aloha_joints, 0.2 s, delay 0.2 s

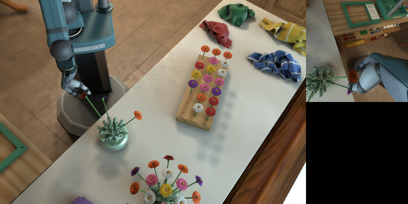R joints -3 1 135 41 114, 419 42 209, 27 56 -78, -25 -74 -62, 24, tips 15 19 124, 15 71 125, 7 44 67. Torso joints 618. Base. Camera 1047 192 1177, -49 11 -87, 18 98 3
[-0.047, 0.019, 2.351, 0.708, 1.984, 0.25, 0.015, 0.019, 0.124, 0.015, 0.071, 0.125, 0.007, 0.044, 0.067, 0.618, 0.000, 0.000, 0.000]

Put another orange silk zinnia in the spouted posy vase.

[-0.061, 0.079, 2.340, 0.643, 1.990, 0.10, 0.015, 0.024, 0.123, 0.016, 0.067, 0.125, 0.007, 0.044, 0.067, 0.618, 0.000, 0.000, 0.000]
